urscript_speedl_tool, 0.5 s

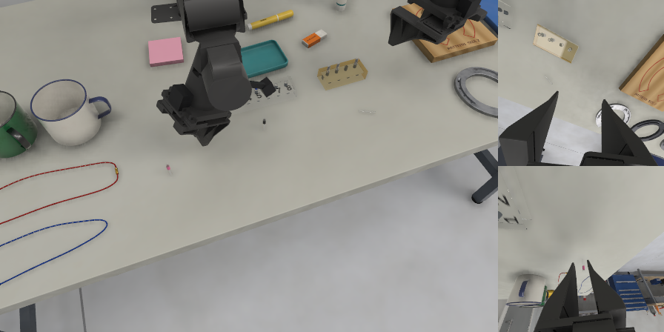R -90 546 388, -41 87 -27, 61 4 -79, 22. L 294 479 579, 0 100 -6, 82 3 57, 75. Camera 607, -1 86 51, 100 1 0

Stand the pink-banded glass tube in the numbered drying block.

speedl(in_tool([-0.095, 0.000, 0.061, 0.33, -0.14, 0.66]), a=5) # right
rq_move(181) # right
speedl(in_tool([0.000, 0.000, -0.001, 0.00, 0.00, 0.00]), a=5) # left
rq_move(0) # left
